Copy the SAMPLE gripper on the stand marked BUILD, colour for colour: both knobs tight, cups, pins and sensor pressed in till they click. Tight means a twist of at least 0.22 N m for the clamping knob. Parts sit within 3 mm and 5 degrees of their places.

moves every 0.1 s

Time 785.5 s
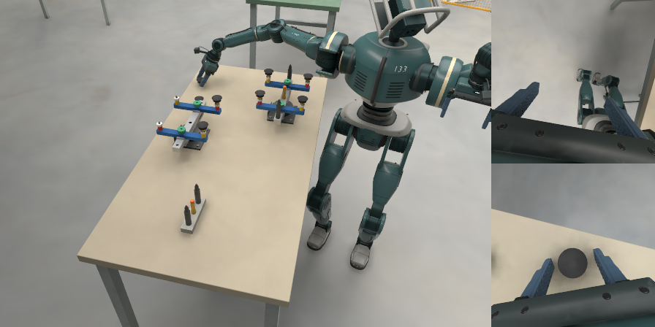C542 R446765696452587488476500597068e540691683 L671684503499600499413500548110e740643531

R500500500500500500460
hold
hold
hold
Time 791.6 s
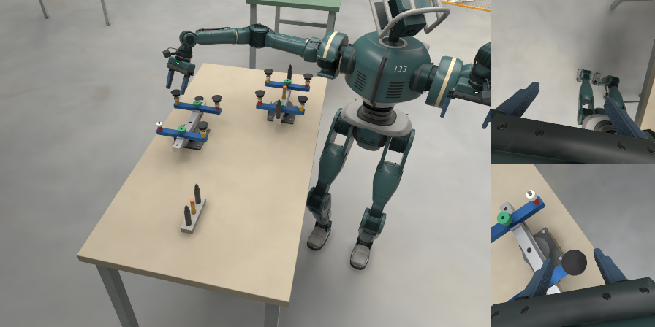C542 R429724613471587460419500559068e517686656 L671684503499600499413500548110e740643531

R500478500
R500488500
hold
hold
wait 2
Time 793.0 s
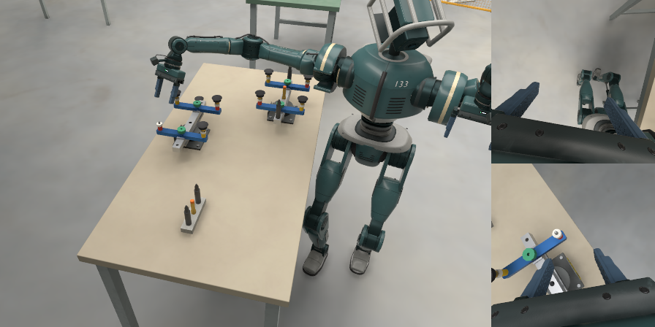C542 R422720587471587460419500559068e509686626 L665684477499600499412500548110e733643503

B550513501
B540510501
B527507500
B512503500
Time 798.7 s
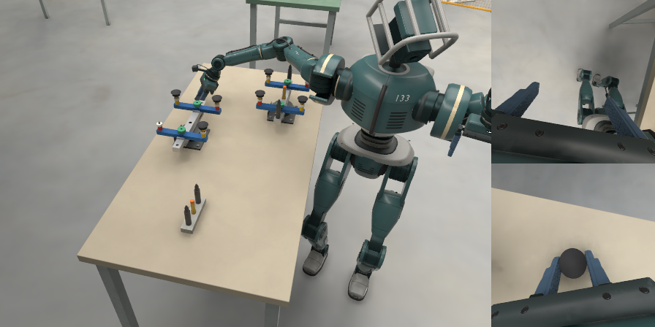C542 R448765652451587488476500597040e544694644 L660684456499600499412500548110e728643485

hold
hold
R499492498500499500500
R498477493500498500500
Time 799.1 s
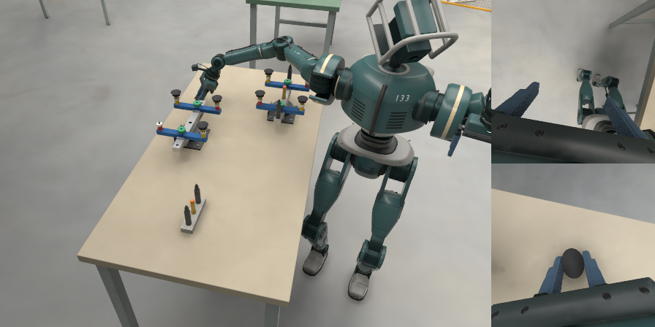C542 R447764652451586488476500597032e544693644 L660684456499600499412500548110e728643485

R496465485499497500500
R493459477500494500494
R491457472500492500500
R490457469500492500500
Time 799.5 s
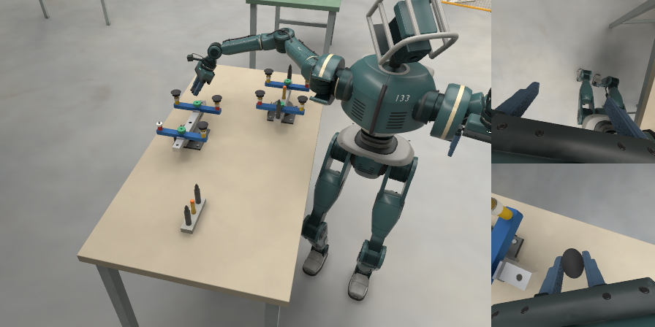C542 R444745642453586484467500594031e544685644 L660684456499600499412500548110e728643485

R490457469499492500500
R491457469499492499500
R490458470500492500500
R489459468500492500500
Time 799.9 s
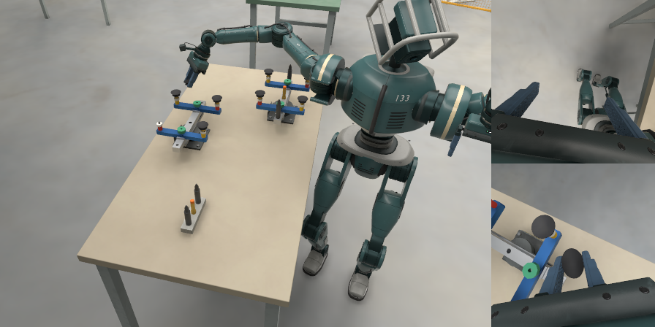C542 R440727629455587478456500590031e540678642 L660684456499600499412500548110e728643485

R489466464500491500500
R487478458500489500500
R485489453500488500500
R484497450499487500500
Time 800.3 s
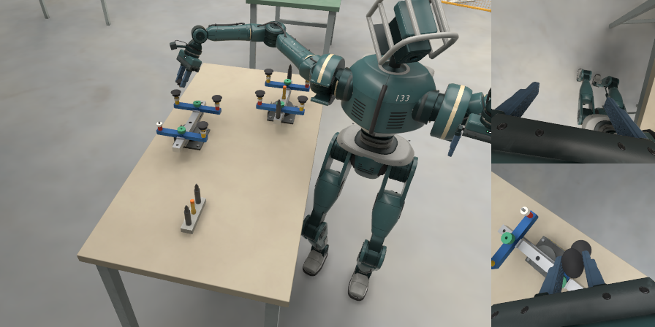C542 R434718610460587471442500582031e532675637 L660684456499600499412500548110e728643485

R484503449499487500500
R485507449500486501500
R485511449500487501500
R485512450500487500500
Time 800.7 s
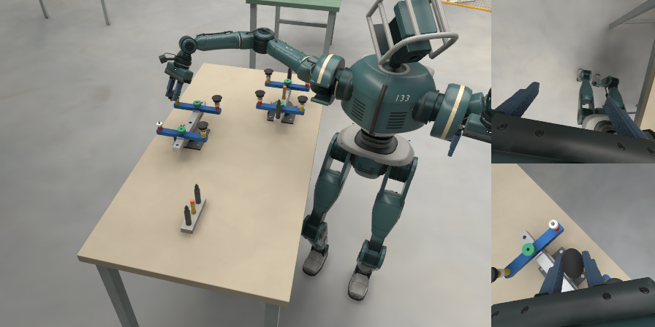C542 R428721589466586463427500569031e521678629 L660684456499600499412500548110e728643485

R486512455500488500500
R489510464500490500500
R493506477500494501500
R497502490
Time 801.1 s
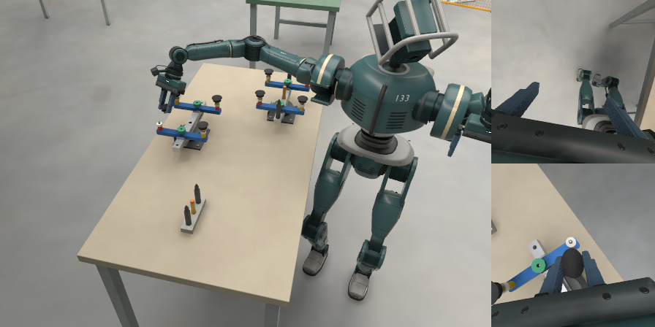C542 R424725575470587460419500559031e512682620 L660684456499600499412500548110e728643485

hold
hold
hold
R494502491500500500490
R488504482
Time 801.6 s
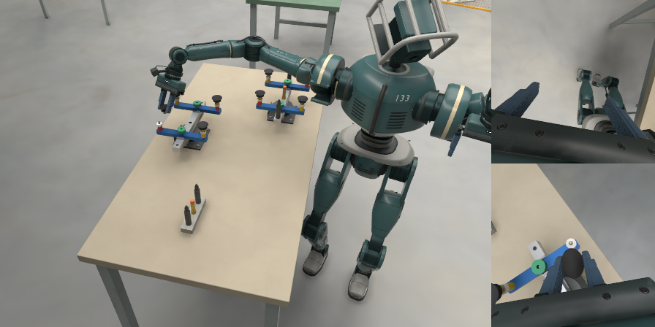C542 R423725574470586459419500559031e511682618 L660684456499600499412500548110e728643485

R487505480
R490505485
R494504491
R496504495
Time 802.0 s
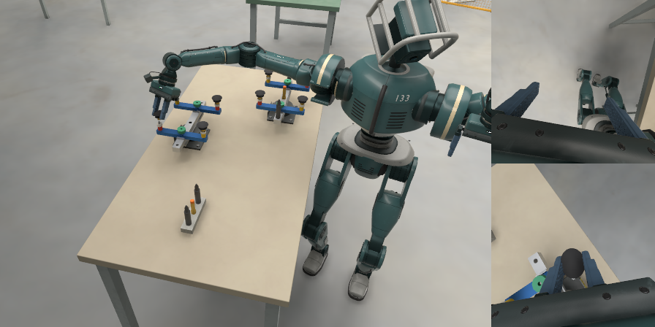C542 R419727568470587460419500559031e506685612 L660684456499600499412500548110e728643485

R498506497500500500490
R500507499500500500490
R500508500500500500490
R500509500500500500490
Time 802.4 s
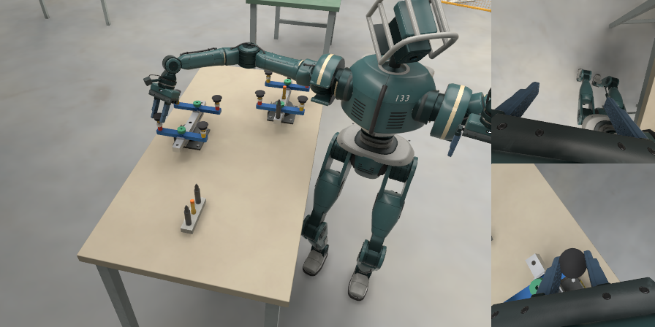C542 R418730567470587460419500559038e506685611 L660684456499600499412500548110e728643485

R500512500500500500490
R500513500500500500490
R501513500500500499490
R501513500501500498490
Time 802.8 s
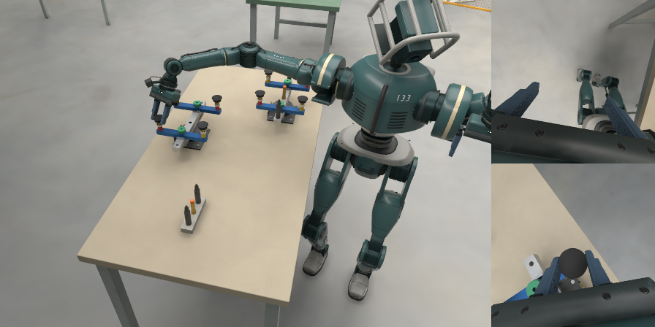C542 R418732567469585458420500559041e506685612 L660684456499600499412499548110e728643485

hold
hold
R501504500
R500498500
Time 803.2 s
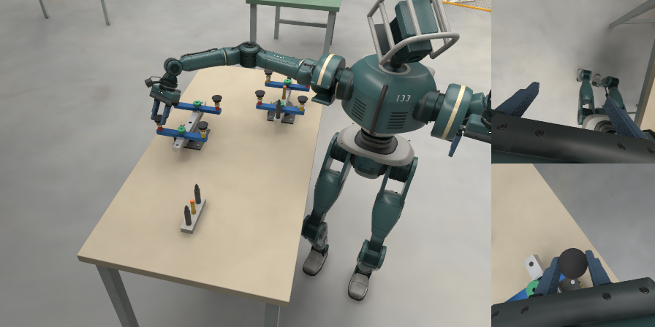C542 R418732567469586459420499560041e506685612 L660685456499600499412500548110e728643485

R500496500
hold
hold
R500496500499500500522
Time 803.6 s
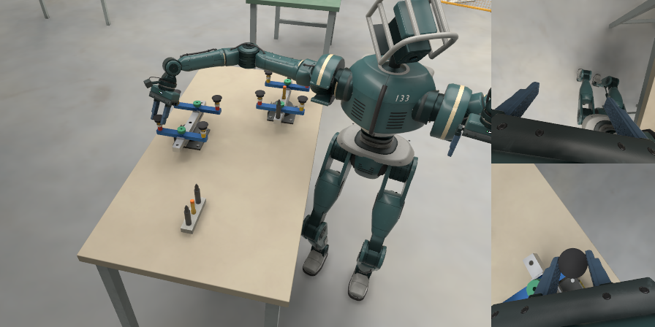C542 R418732567470587460419499559042e506685611 L659684456499600499412500548110e728643485

hold
hold
hold
R500501499
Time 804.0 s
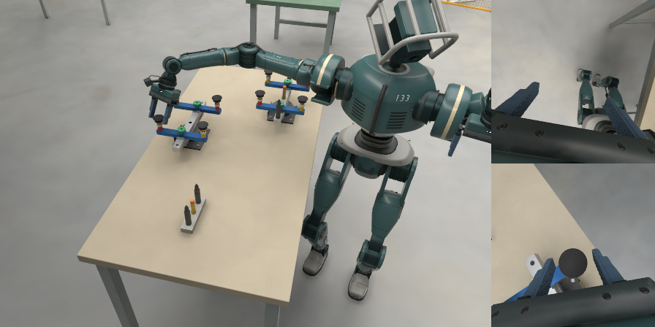C542 R418731567470586460420500559063e506685611 L660684456499600499412500548110e728643485

hold
R501498500
R501487498500499500500
R503476495500498500500
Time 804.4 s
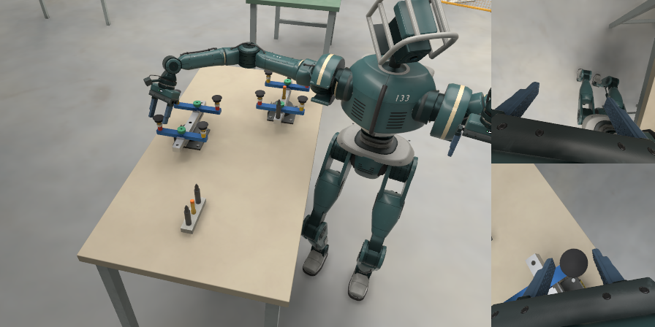C542 R418730567470587460419500559064e506685611 L660684456499600499412500548110e728643485

R508476484500496499500
R514482473501494499500
R520490463502491499500
R524495457503489498500
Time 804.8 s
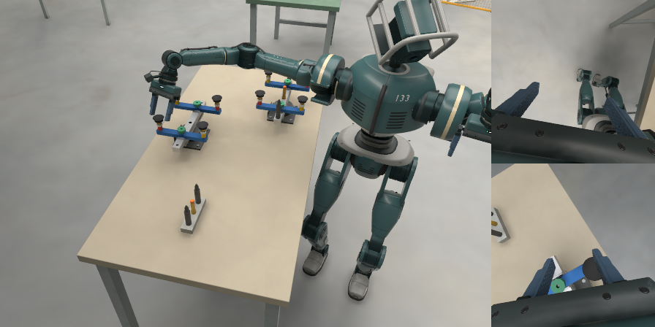C542 R424721557475587458414500552064e505685610 L660684456499600499412500548110e728643485

R525501454503489498500
R525505454502489499500
R525509455502488499500
R525509455502488499500
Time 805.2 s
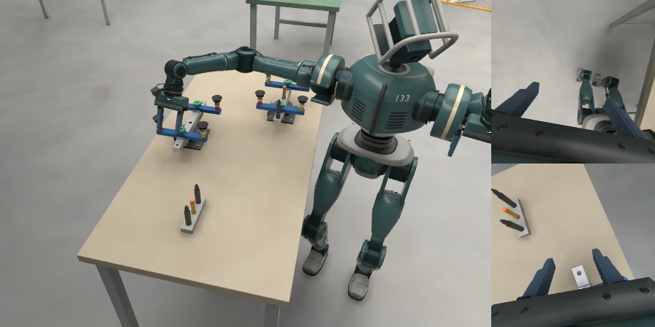C542 R434722537483589458407500537064e502687604 L660684456499600499412500548110e728643485

R525510454503489499500
R525510455503489499500
R524510455502488499500e491505476
R524509455502488499500
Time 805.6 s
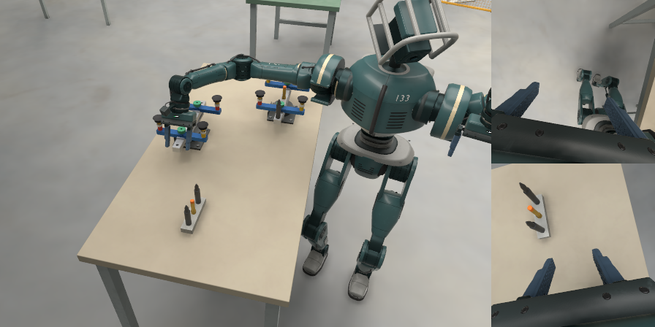C542 R445727518492591460402500520064e499690594 L660684456499600499412500548110e728643485

R524508455503489500500
R525510455503489500500
R525509456502489500500
R524509457502489499500
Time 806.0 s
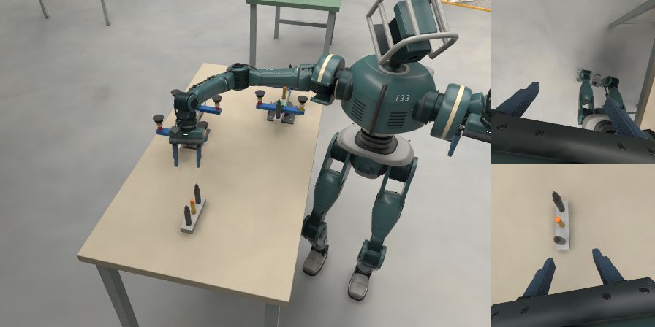C542 R455731499498593463400500504064e496693581 L660684456499600499412500548110e728643485

R520508464502491500500
R515506473502493500500
R508503486
hold
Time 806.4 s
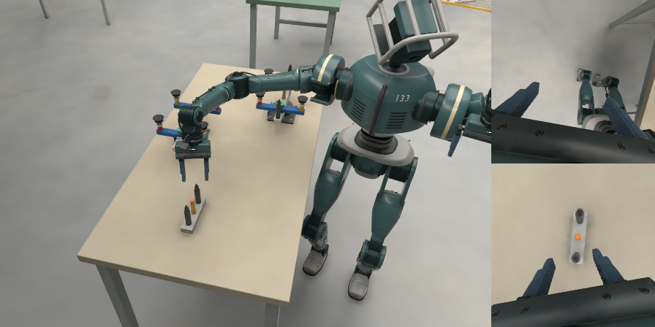C542 R461733487503594466400500494064e496695570 L660684456499600499412500548110e728643485

hold
hold
R499512502500500500478
R499525504
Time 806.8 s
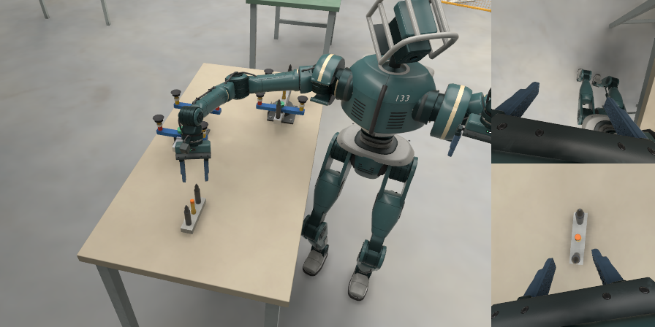C542 R461735487502594465400500494057e496695571 L660684456499600499412500548110e728643485

R500536503
R500539501
R500534500e501507501
R500525500
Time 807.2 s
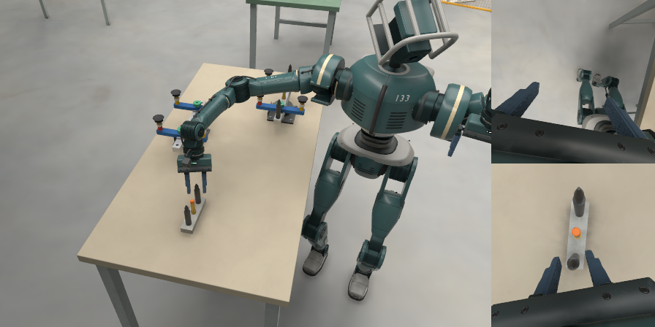C542 R461750488503594466400500494042e496699572 L660684456499600499412500548110e728643485

R500512500
hold
hold
hold
R500500500500500500460
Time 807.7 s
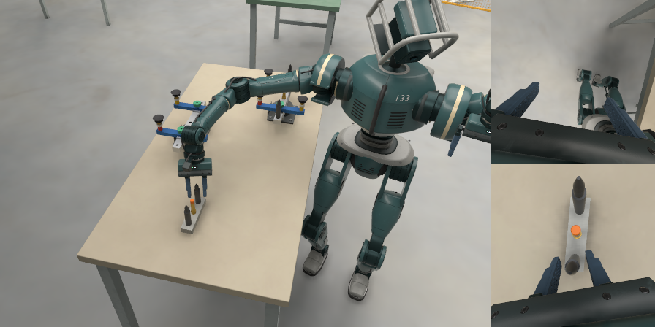C542 R461753488502594466400500494042e496700572 L660684456499600499412500548110e728643485

R500500500500500500460
R500500500500500500462
hold
hold
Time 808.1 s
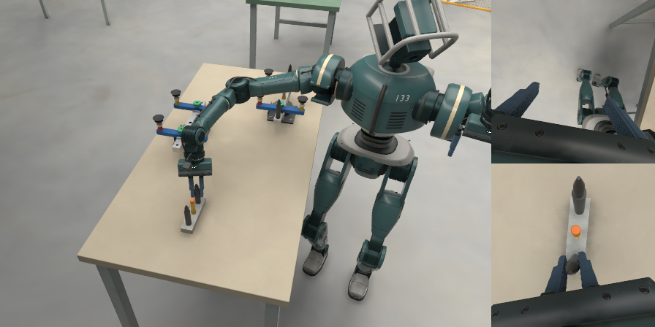C542 R461753488502594466400500494020e496700572 L660684456499600499412500548110e728643485

hold
R499492502
R498478505
R494468514
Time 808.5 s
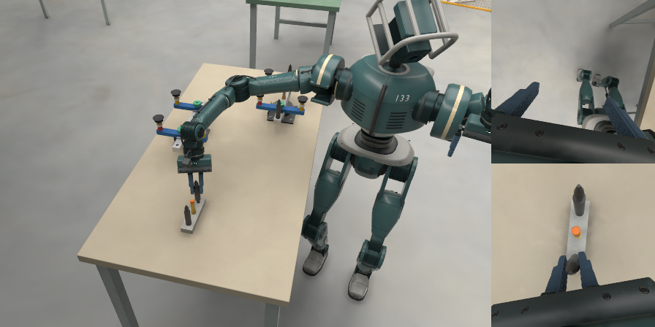C542 R461748489503594465400500494019e496699573 L660684456499600499412500548110e728643485

R488469530501501501500
R486473540500501500500
R484477547500502500500
R485478550
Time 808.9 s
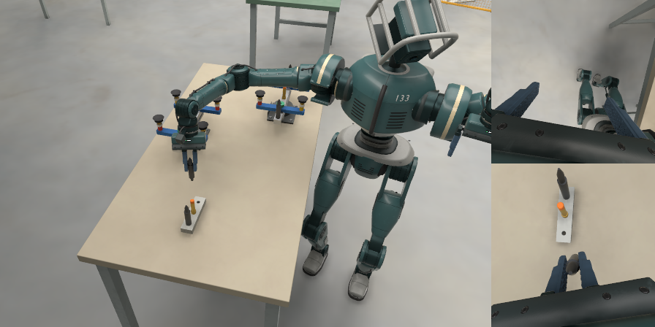C542 R455737507501594466400500496019e497694585 L659684456499600499412500548110e728643485

R486478551500502500500
R487478551
R488479551500502500500
R489479551
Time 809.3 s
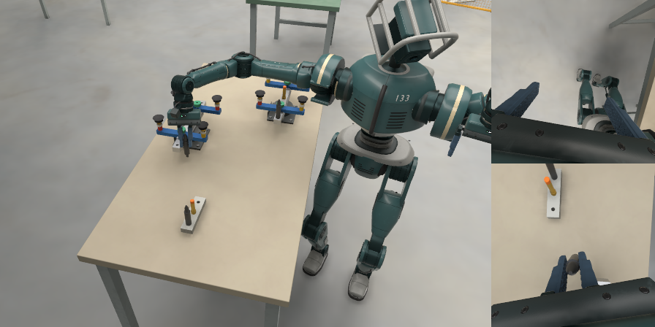C542 R449728529500594465400499498019e500689599 L660684456499600499412500548110e728643485

R491478552500502500500
R493478552500502499500
R494479553500502499500
R495484554501502500500
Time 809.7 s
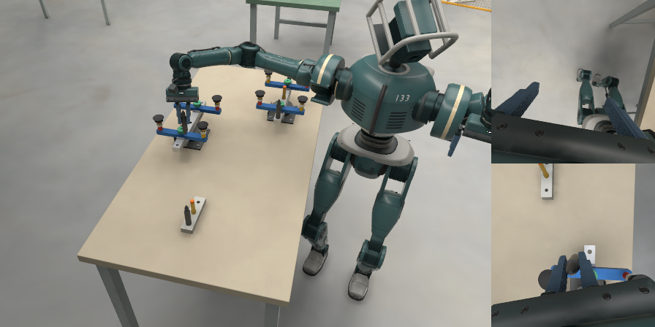C542 R447720548500594465400500501019e506684611 L660684456499600499412500548110e728643485

R497490555501502500500e517494526
R499496556500502500500
R500498557500502500500
R502500557501502500500
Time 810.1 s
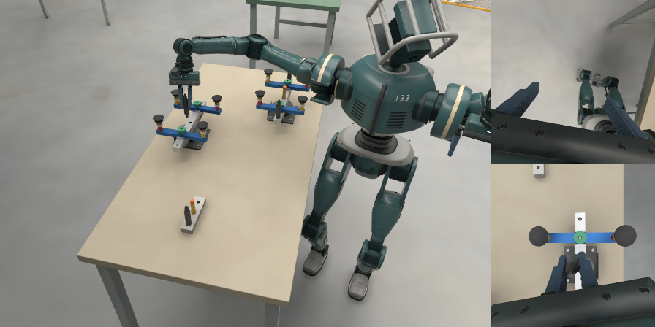C542 R446717575498594465400500504019e513681622 L660684456499600499412500548110e728643485

R504500556500502500500
R506500557500502500500
R507499557500502500500
R509500556501502500500
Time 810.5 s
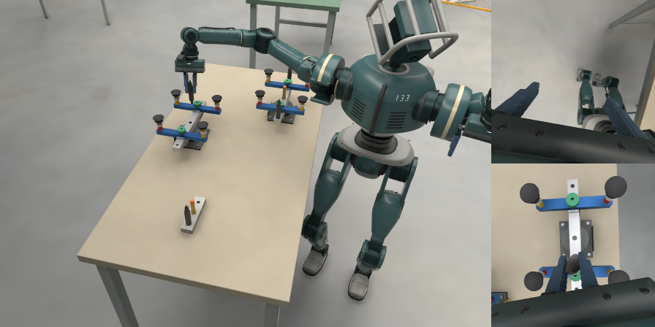C542 R449717599497594465400500507019e522679630 L660684456499600499412500548110e728643485

R511502555501502500500
R512509553500502500500e518504514
R512519550500502499500e514509511
R511524543
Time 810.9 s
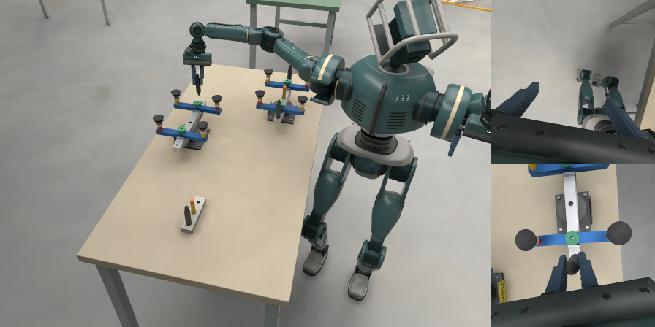C542 R454723621497594465400500510019e529680636 L660684456499600499412500548110e728643485

R509523533501501500500
R506516521
R503507510
hold
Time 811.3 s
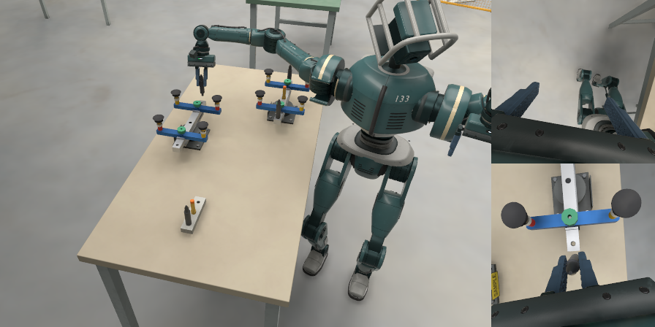C542 R456729628496594466401500510019e532682638 L660684456499600499412500548110e728643485

hold
hold
hold
R499502488499500500500
R498505478
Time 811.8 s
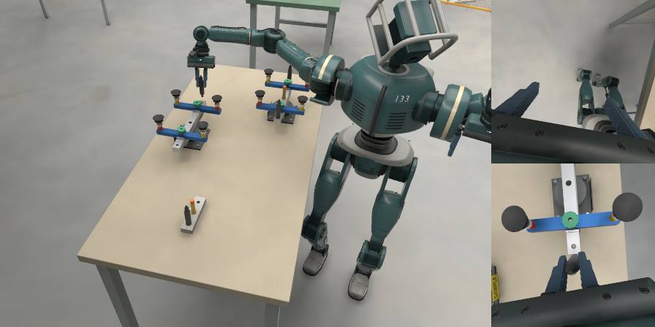C542 R456730625496594465401500511019e532683638 L660684456499600499412500548110e728643485

R498506479499500500500
R499506488
R499507495
R500507498
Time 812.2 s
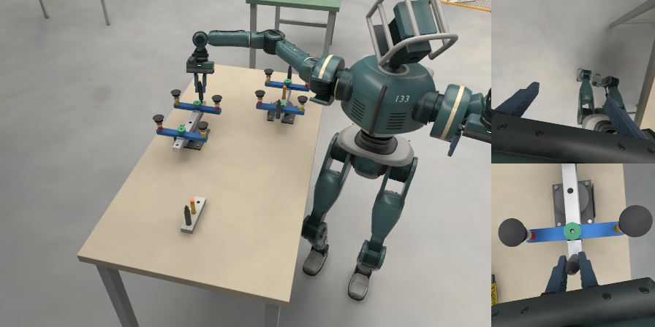C542 R455732621496594465401500511019e532684638 L660684456499600499412500548110e728643485

R500508499
R500509500
R500512500
R500515499
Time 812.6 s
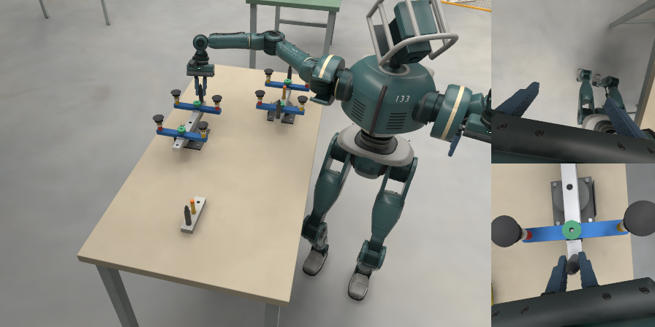C542 R455736621496593465401500511019e532685638 L660684456499600499412500548110e728643485

R500516499
R500518499
R500517500
hold
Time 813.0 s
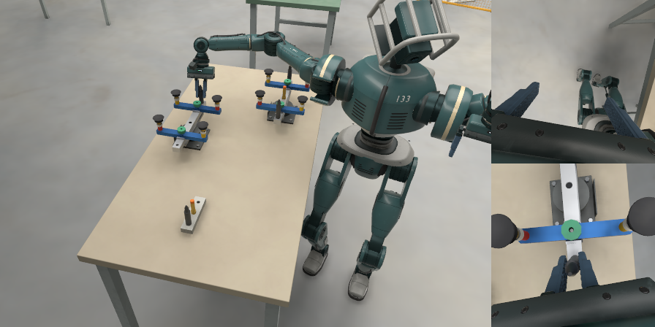C542 R455738620495593464401499511019e532686638 L660685456499600499412499548110e728643485

hold
hold
R500504501
R500498501
R500496501
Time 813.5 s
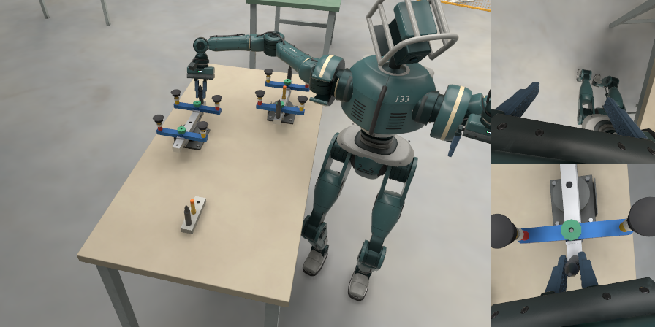C542 R455739620496593464401500511019e532686638 L659684456499600499412500548110e728644485

hold
hold
R500497501500500500523
hold
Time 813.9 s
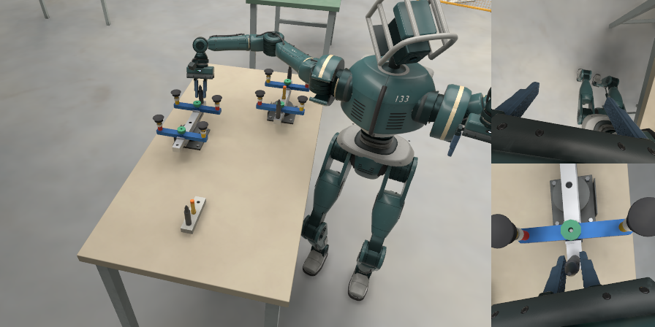C542 R455738620497593464401500511027e532686638 L660684456499600499412500548110e728643485

hold
hold
hold
hold
R500497499
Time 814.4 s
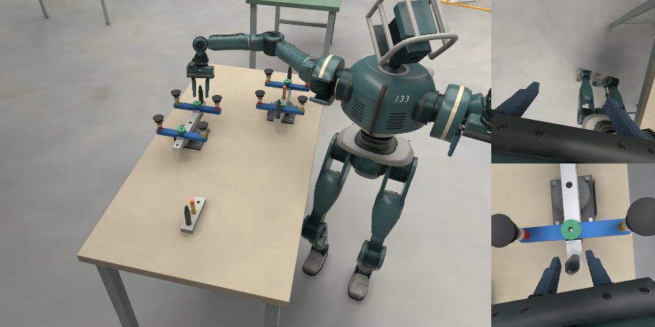C542 R455738620497593464401500511042e532685638 L660684456499600499412500548110e728643485

R500483499
R500468497
R500464488
R500469475
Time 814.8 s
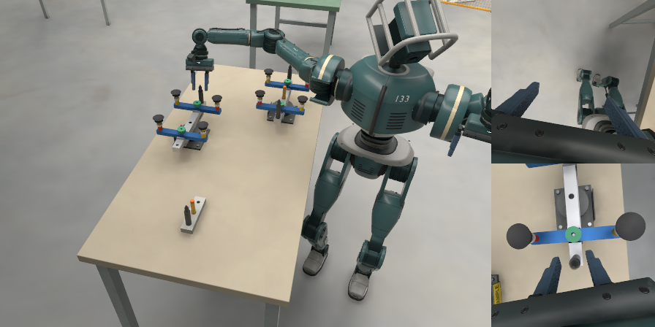C542 R455727618497593464401500511042e532682638 L660684456499600499412500548110e728643485

R500479460
R500487449500500500500
R500493444
R500497444
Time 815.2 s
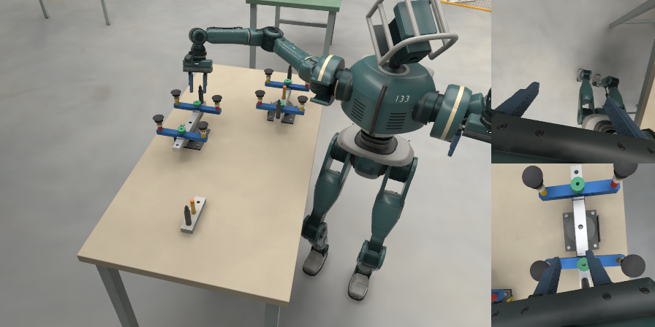C542 R455720599496594465401500511042e529680636 L660684456499600499412500548110e728643485

R500499443
R500500443
R500500443
R500500444
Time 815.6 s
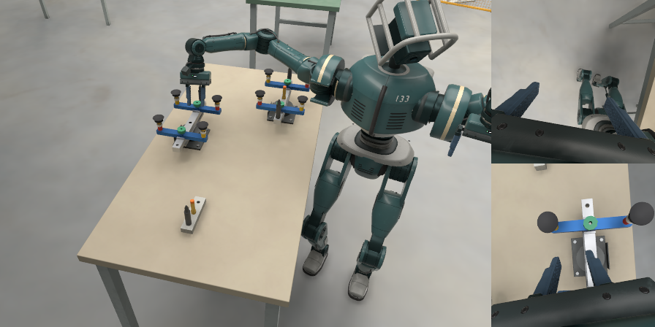C542 R455720575497594465401500511042e521680630 L660684456499600499412500548110e728643485

R500500443
R500500443
R500501444
R500502444
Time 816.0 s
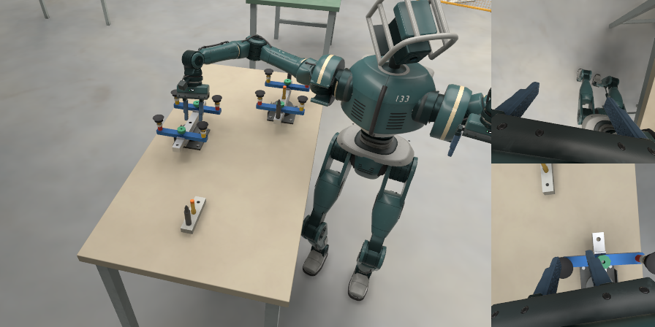C542 R455720550497594465401500511042e511682619 L660684456499600499412500548110e728643485

R501505444
R501508444
R500509444500500501500e480511461
R500509444e481510458
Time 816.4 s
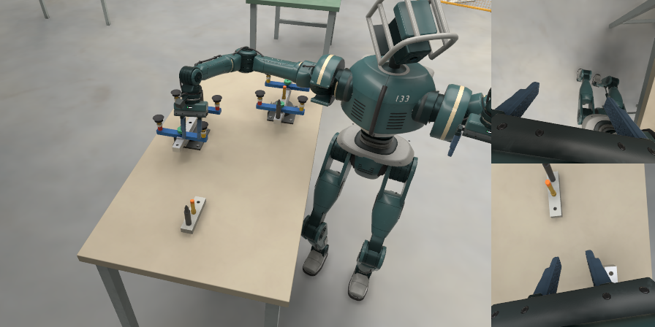C542 R455723527497594465401500510042e502687603 L660684456499600499412500548110e728643485

R500508444e484510456
R500509444e487508454
R500509444e490507451
R500509444
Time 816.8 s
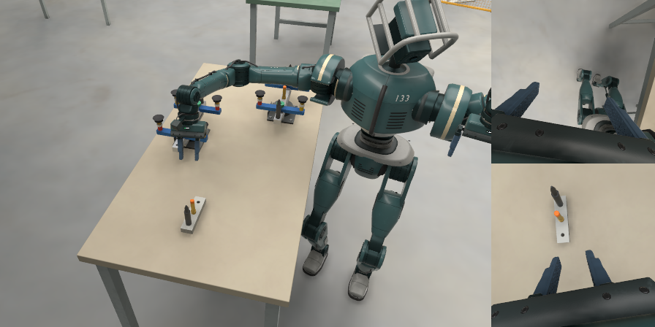C542 R455726506497594466401500511042e496691583 L660684456499600499412500548110e728643485

R500510445
R500509444
R500509444
R500509446
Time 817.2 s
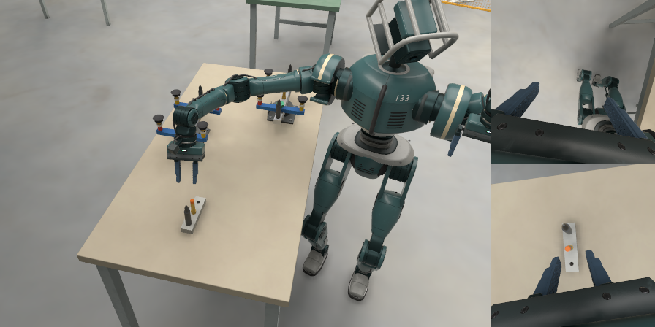C542 R455730482497594466401500510042e497693560 L660684456499600499412500548110e728643485

R499508454
R499506465
R499503481500500501500
hold
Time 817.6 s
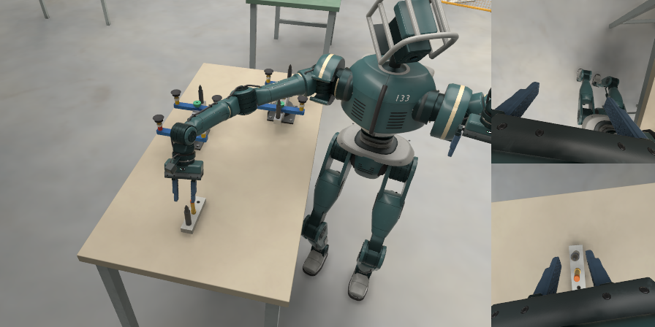C542 R455733464497594466401500510042e502692542 L660684456499600499412500548110e728643485

hold
hold
R500513500
R500526500
